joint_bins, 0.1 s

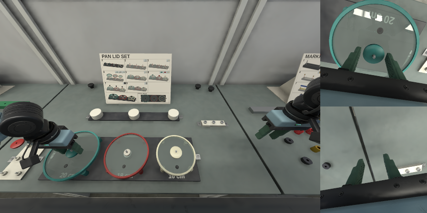R joints 107 83 -80 122 -89 94 -140, 382 -406 126, 0 0 -100, 1 100 0, 44. L joints 97 81 -81 132 83 -86 51, 350 355 65, 0 0 -100, 1 100 0, 57. Torso joints 433. Base. Head 0 46. Camera 180 0 495, 70 0 -72, 0 -100 0

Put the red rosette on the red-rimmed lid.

128 128 128 128 128 128 128 103 130 128 130 129 131 125 128 132 128 128 128 128 128 128
